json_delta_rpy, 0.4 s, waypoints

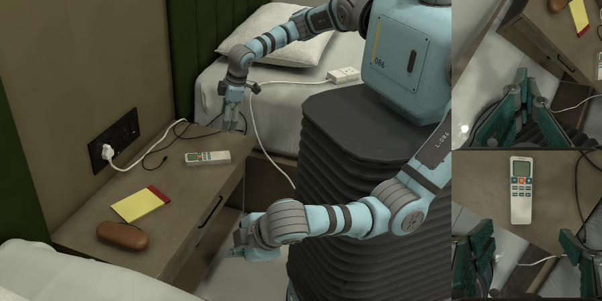R 291 -478 584, 14 -18 -97, -23 -96 15, 85. L 489 89 613, 15 -58 -80, -20 -81 54, 0. Camera 748 704 1315, -30 -77 -56, -93 36 -1

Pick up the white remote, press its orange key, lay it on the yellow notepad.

{"right": {"position": {"x": -0.2, "y": 0.0, "z": -83.8}}, "left": {"position": {"x": 0.9, "y": -0.3, "z": -1.1}, "rotation": {"roll": -0.2, "pitch": 0.2, "yaw": -0.2}}}
